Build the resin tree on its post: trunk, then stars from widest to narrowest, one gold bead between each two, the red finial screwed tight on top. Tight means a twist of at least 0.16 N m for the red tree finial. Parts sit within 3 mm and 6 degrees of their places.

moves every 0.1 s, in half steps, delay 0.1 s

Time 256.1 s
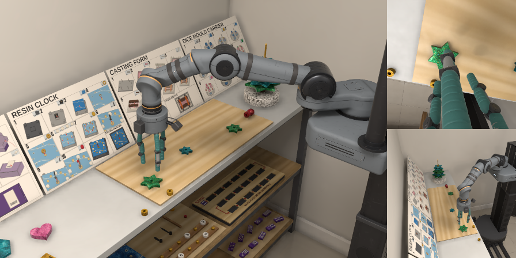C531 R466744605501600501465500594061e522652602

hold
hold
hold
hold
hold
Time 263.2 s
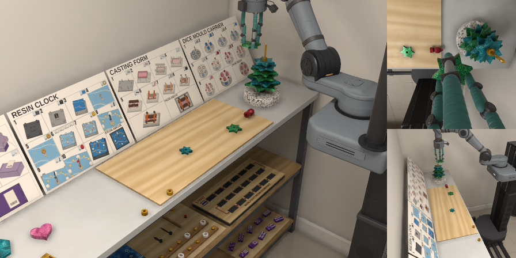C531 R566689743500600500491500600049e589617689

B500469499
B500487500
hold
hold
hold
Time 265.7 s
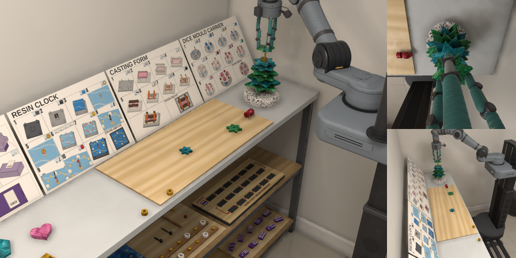C531 R581706764500600499491501600049e599629708

R500538500
R500522500
R500510500
hold
hold
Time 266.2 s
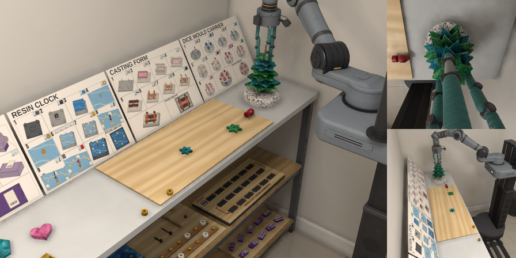C531 R581712764500600500491500600049e598630708

hold
R500500500500500500512
hold
hold
hold
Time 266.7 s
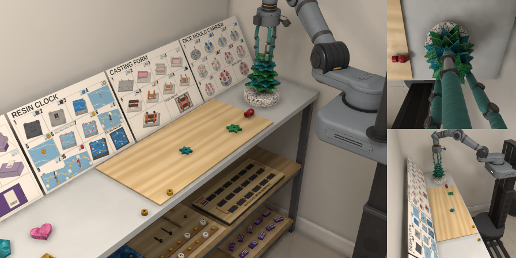C531 R581712764500600500491500600061e598630708

R500490500
R500474500
R502466484
R507470458e496462455
R495484429
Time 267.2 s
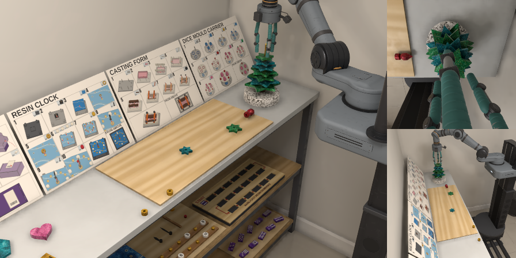C531 R582706761500600500492500600061e598625704

R474502408500502500500
R458514402498504499500
R451520401498504499500
R447522403498504499500
R446520405498506499500
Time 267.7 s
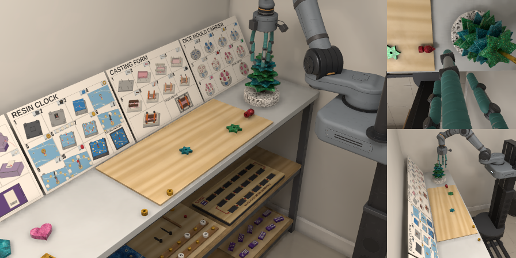C531 R571709735499600500494500600061e591614683

R446520405
R446522405498504499500
R446520405498504499500
R446520405498504499500
R445520407500504500500
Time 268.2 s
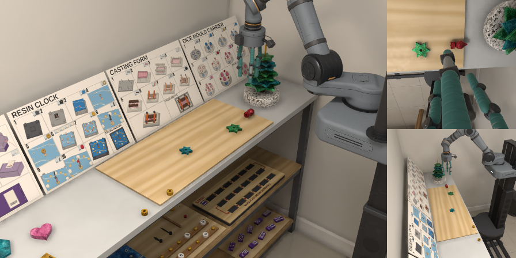C531 R556715710500600500499500600061e582611666

R444522404500504500500
R446522405498504499500
R446520408498504499500e468508439
R445522407499504502500e468512439
R445522407499504502500e470510443
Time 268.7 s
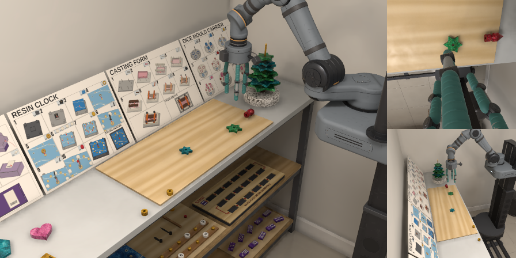C531 R540721684500600500503500600061e573612650

R445520407500504500500e467508448
R444520408500504500500
R445522407500504500500
R445522407499504502500
R446520405499504502500
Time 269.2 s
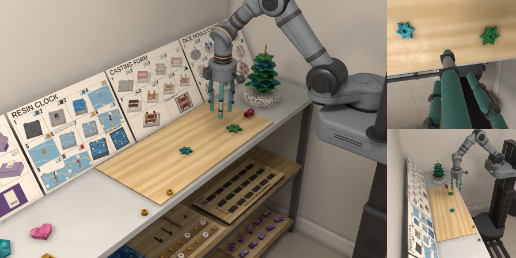C531 R525727659500600500507500600061e563615635

R446520408
R445522409500504500500
R444522408
R443522405499504502500
R445522407
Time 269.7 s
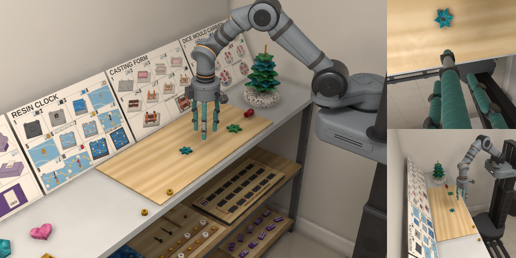C531 R509733634501600500511500599061e553622621

R445522407499504502500
R442522407499504502500
R442522407499504502500
R444522408499504502500
R445520409500504503500
